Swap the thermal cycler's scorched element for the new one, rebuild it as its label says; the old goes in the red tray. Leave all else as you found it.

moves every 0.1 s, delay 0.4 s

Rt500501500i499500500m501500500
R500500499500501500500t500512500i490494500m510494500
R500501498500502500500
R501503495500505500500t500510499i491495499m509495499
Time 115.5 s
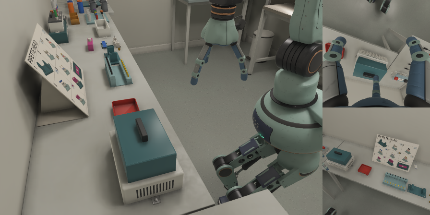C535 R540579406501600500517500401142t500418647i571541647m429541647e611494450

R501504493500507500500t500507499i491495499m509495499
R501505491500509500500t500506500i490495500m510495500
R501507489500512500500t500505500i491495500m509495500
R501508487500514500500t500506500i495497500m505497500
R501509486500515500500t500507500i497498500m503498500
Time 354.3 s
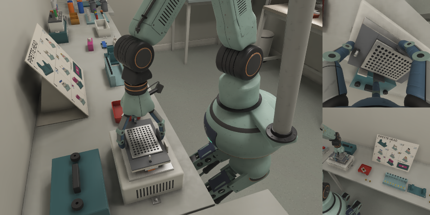C535 R486620387500600500531500405112t500438648i556532648m443532648e536500429

Rt500497500i502502500m498502500
Rt500496500i504503500m496503500
Rt500482499i512508500m492506501
Rt500483498m492506500
Rt500490498m492505499
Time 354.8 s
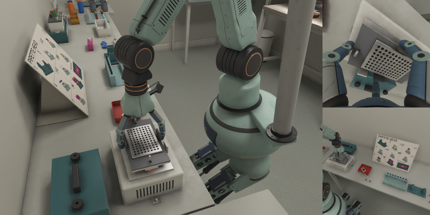C535 R486620387500600500531500405116t500436648i558533647m441533647e536500429

Rt500498499
R500499500t500505500i495497499m504498499
R500493500t500513500i490494500m510494500
R500487500i491495499m510495500
R500482500t500509499i491495499m509495499
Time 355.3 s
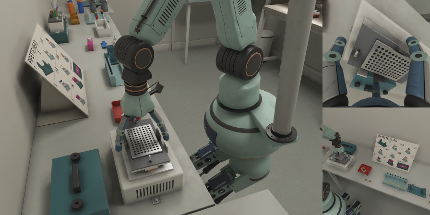C535 R486620387500600500531500405142t500418647i571541647m430541647e536500429

R500480501t500506499i491495499m509495499
R500479504t500505500i490494500m498501500
R500480509500501500500t500505500i502502500
R499485522t500507500
R499490535500502500500t500508500i506504500m499501500
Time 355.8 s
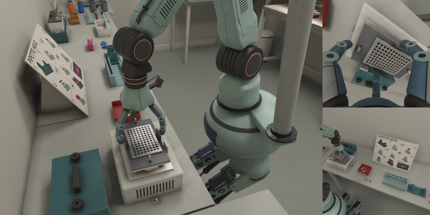C535 R486613387500600500531500405116t500434646i558533646m442533646e540498432

R498496542t500508500
R498500544501502500500t500506500
R498503544501502500500t500504500
R498505544501502500500
R498509544501502500500
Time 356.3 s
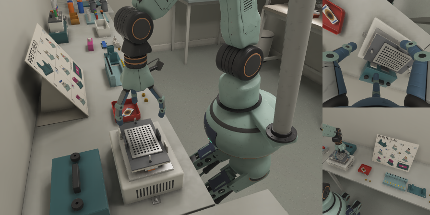C535 R485606401500600499529499404114t500445647i559534647m439535647e548495439

R498512543501502500500t500501500
R498515542501502500500
R498516542501502500500t500495500i493496501m507496501
R498516541501502500500t500512499i471483500m529483501
R498517541501502500500t500501500i492495500m507496500
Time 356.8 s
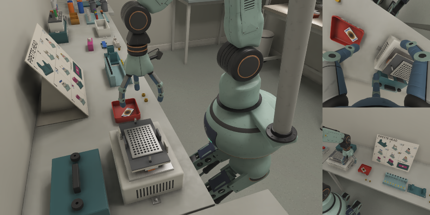C535 R484610425500600499525499403111t500448647i559534647m439535647e552495441

R498517541501502500500t500501500i493496499m506496499
R498516542501502500500t500497500i490494491m508495494
R498516541501502500500t500502500i491495495m508495499
R498516541501502500500t500507498i489494490m511494493
R498517541501502500500t500512492i489494491m513493488
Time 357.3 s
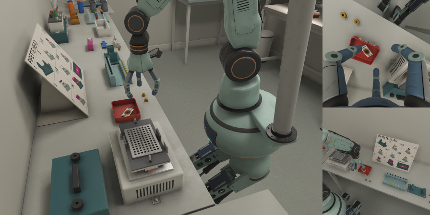C535 R483619448500600499522499402087t500451647i544526647m453527648e546496442

R498518539t500512490i490494492
R498522534501501500500t500512489i491495496m509495493
R498525528501502500500t500510493m508495497
R498524516i495497499m505497499
R499522505t500505499i497498500m505497500
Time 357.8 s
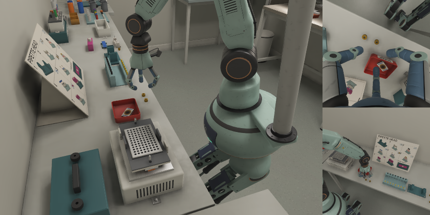C535 R482628470500600499519499402050t500463639i526515634m473516635e535499447

R500519500t500506500
R500515500t500504498i492495496m510494496
R500508500t500513491i480488484m521488484
Rt500503498i496497497m504497497
Rt500498503i508505505m491505505
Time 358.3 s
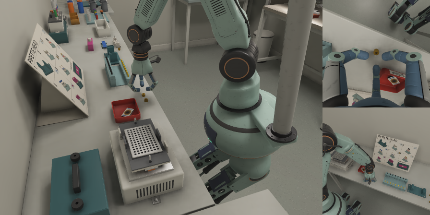C535 R482640478500600500517500401030t500475633i519511633m481511633e524505453

Rt500495505
hold
hold
R501507500499500500500
R501512500
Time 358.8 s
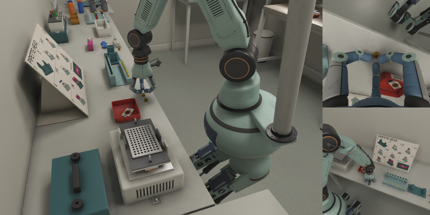C535 R482642478500600500517500401022t500479632i516509631m484509631e522506454

R500512500
R500508500
R500505499
R500502500
hold
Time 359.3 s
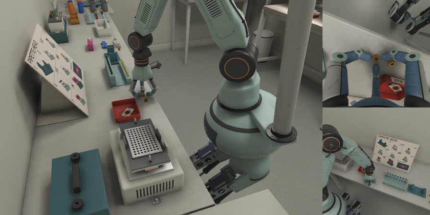C535 R482646478500600499517499401027t500479632i518511632m481511633e520508455

hold
Rt500506501i496497501m505498501
Rt500501500i499499500m501500500
Rt500503499i497498498m504498498
Rt500504498i495497497m505497497
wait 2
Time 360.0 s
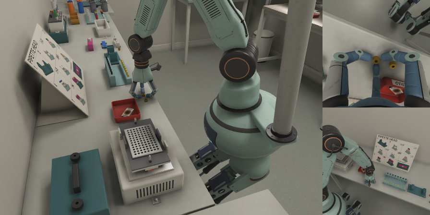C535 R482647478500600499517499401021t500482632i516509632m484510632e519508456

Ri497498499m502498499
Rt500502499
Rm503499499
R500498500m503499499
R500492500t500503499i497499499
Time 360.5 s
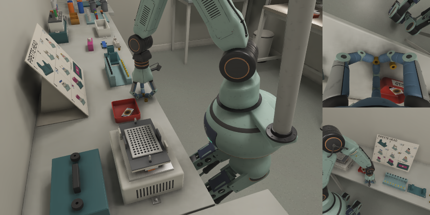C535 R482647478500600499517499401013t500485631i512507630m487507630e519508456

R500484499
R501479496
R500476491500499500500m503498499
R500478479500498500500i497498498
R501481468
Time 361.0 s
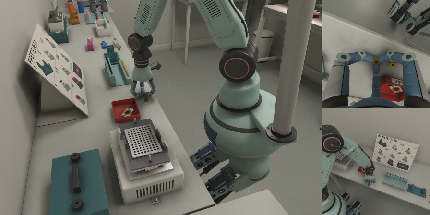C535 R482644478500600499517499401012t500486631i512507631m488507630e521507454

R501482459500498500500
R500481455500497500500
R500481453
R500481453499498500500
R500481453499497500500
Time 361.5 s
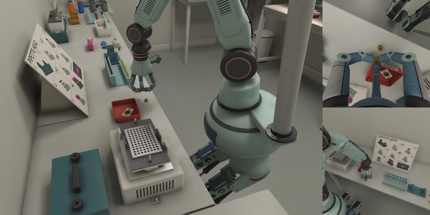C535 R482632464500600500519500402012t500486631i512507631m488507631e533500446

R500480452499497500500
R500480452
R500481453499498499500
R500481453499497499500
R500481453499497500500
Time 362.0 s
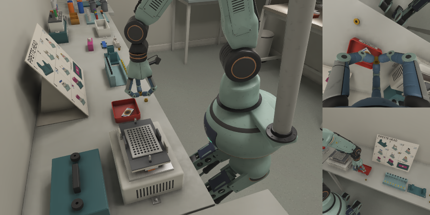C535 R482621438499600500524501403012t500486631i512507631m488507631e544496441

R500482451499498500500
R500485452499498500500
R499495458499498500500
R499504465499498500500
R500512479
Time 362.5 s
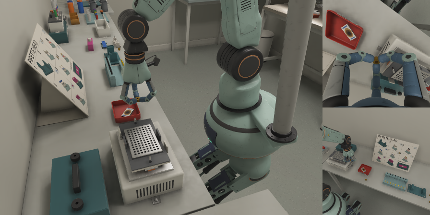C535 R482611412500600501529501404012t500486631i512507631m488507631e547496439

R500515492
R500510498t500501500m503498498
R500503500
hold
Rt500502499
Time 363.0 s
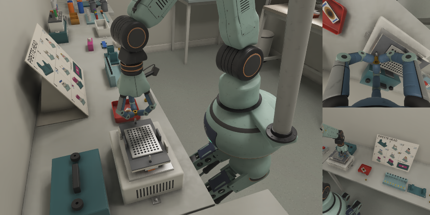C535 R482614397500600500531500405012t500486631i512507631m488507631e541498435

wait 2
R499500500
R498501499
R498502499
R499502500
R500503500
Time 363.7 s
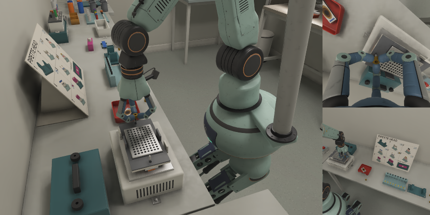C535 R482614397500600500531500405012t500486632i512507631m488507631e541498435

R501503500
R500503500
R500503500
R500502500
hold
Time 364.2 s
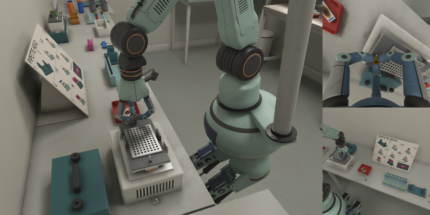C535 R482616397500600500531500405012t500486632i512507631m488507631e539498434

hold
R500504500i497499499
R500507500
R500508500
R500507500500499500500
hold
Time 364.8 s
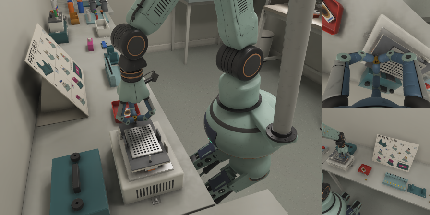C535 R482617397500600500531500405012t500486632i512507631m488507631e539499433

Ri497498498
hold
hold
R500502500
R500504500
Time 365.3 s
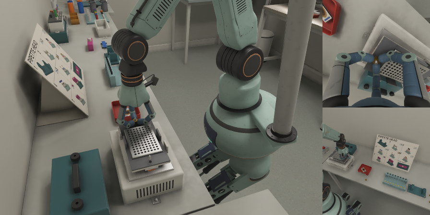C535 R482620397500600500532500405012t500486632i512507631m488507631e537499433

R500504500
hold
hold
Rt500501499i499499499m501499499
Rt500500501i500500501m501500500
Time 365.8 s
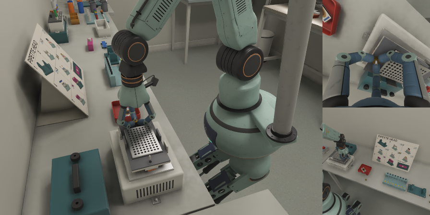C535 R482621397500600500532500405012t500486631i512507631m488507631e537499432

Rt500498500i502501500m498501500
Rt500495500i504502500m496502500
Rt500496500
hold
Ri502502501
hold
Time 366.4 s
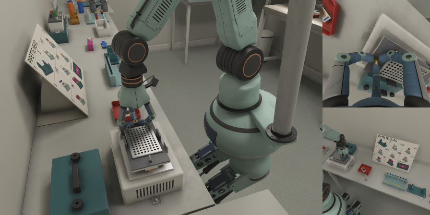C535 R482621397500600500532500405014t500485631i513507631m487508631e537499432

Rm499502501
Ri502502501
Rm499502501
Ri502503501
hold
R500496499t500499500i502503501m498502501
R500489499
R500481500t500498500i501501501
R500476501t500498501i500500501
R500477507500504500500m499500501
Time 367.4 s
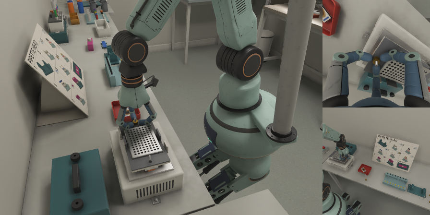C535 R482620397500600500532500405023t500481631i517510631m484510631e537499432

R501481519500510499500i500499501
R502492532500515499500m499500501
R502505542500520500500
R501514546500523500500
R502519547501523500500
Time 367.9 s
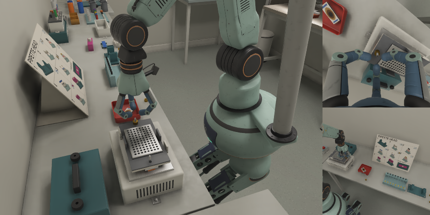C535 R482610399499600499528500404026t500479632i518511632m482511632e542497436

R502521547501523500500
R502522546501523500500
R502522546501523500500
R502521546501523500500
R502521547500523500500
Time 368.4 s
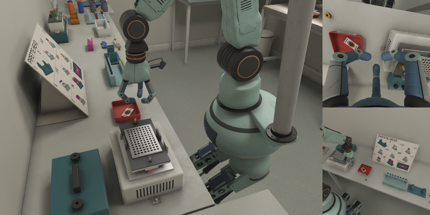C535 R483615423500600499489499401026t500479632i518510633m482511633e547496440

R502522546501522500500
R502521545501522500500
R501520542501521500500
R501519534501517500500
R501517523501511500500
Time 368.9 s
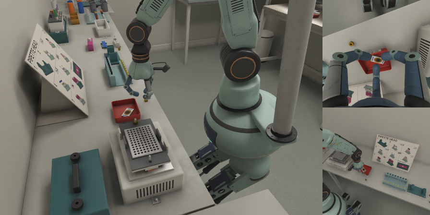C535 R484628451500600499444499417026t500479632i518510633m482511633e539498443

R500516512501506500500
R500518505
R500515501
R500508500
hold
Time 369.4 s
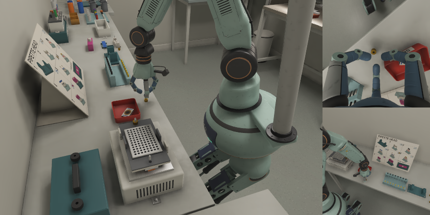C535 R485638467500600499423500436026t500479632i518510633m482511633e529502448

hold
hold
hold
R500506501
R500511502
R500512501
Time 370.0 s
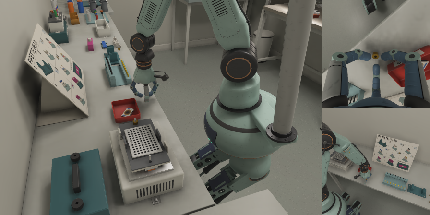C535 R485642467500600500423500436026t500479632i518510633m482511633e525504449

R500509500
R500505500
hold
Ri501501500
hold
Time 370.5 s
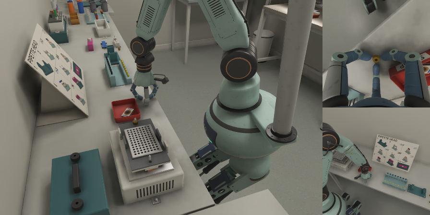C535 R485647468500600500423500436026t500479632i518510633m482511633e521506451

Rt500506500i495497500m505497500
Rt500501500i499499500m501499500
Rt500503499i496498498m504497498
Rt500503498i495497497m505497497
Rt500504498
hold
Rt500502500i497498499m503499499
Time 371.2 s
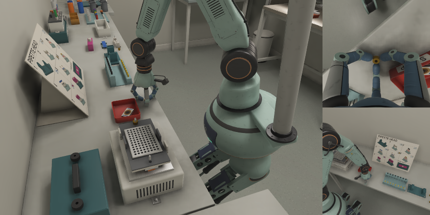C535 R485647468500600500423500436021t500482632i516509632m484509632e521506451

hold
Rt500502499m503498499
R500498500t500503499i497498499
R500492500
R500484499
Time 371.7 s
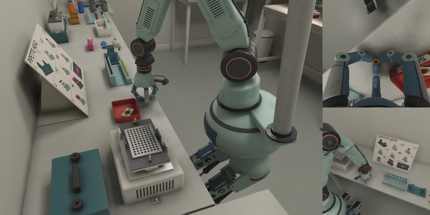C535 R485647468500600500423500436013t500485631i512507630m488507630e521506451

R500475494500497500500
R502471486500492500500
R503471473500484500500
R504472461500477500500
R505475455500473500500
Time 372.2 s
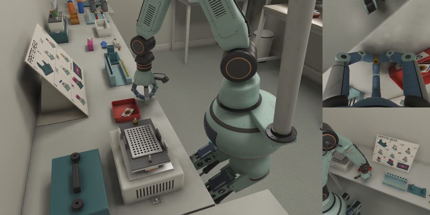C535 R485642467500600500424500435012t500485631i512507631m488507631e527503449

R505477454499472499500
R504478453499472499500
R504478452499472500500
R505478453499472500500
R505478453500472500500
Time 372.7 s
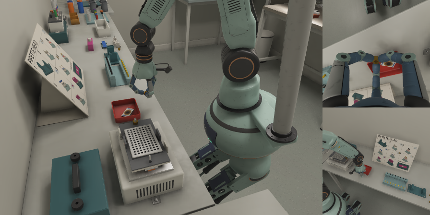C535 R487628451499600500448500414012t500485631i512507631m488507631e541497442

R504478452500472499500
R504480453499472499500
R504485451499471499500
R504489450499471500500
R505494449499470500500
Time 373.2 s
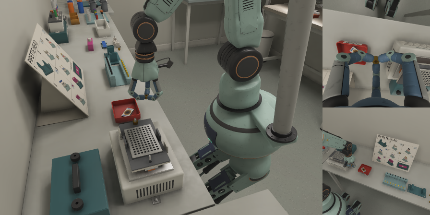C535 R489616426499600501499501400012t500485631i512507631m488507631e552495441

R505498448499470499500
R505499448499470499500
R504500449499470500500
R504500449499470500500
R504501449499470499500
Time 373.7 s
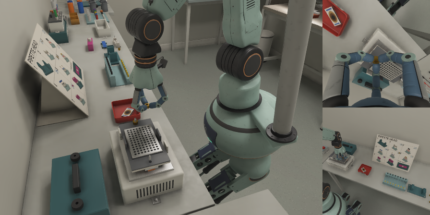C535 R492608397499600501556501417012t500485631i512507631m488507631e548496438

R504504451499472499500
R504509457499475500500i496499498
R503514472499483500500
R501516487499492500500
R500510497
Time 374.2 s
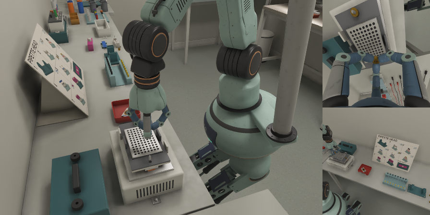C535 R494608372500600500589500455012t500485631i512507631m488507631e541499429

R500504500
hold
hold
hold
R500500500
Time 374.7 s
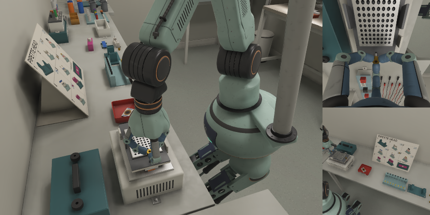C535 R495614359500600500598500480012t500485631i511507631m488507631e536503419

R500501499
R500502499
R500503500i497497498
R500503500
R500503500
R500503500
R500503500
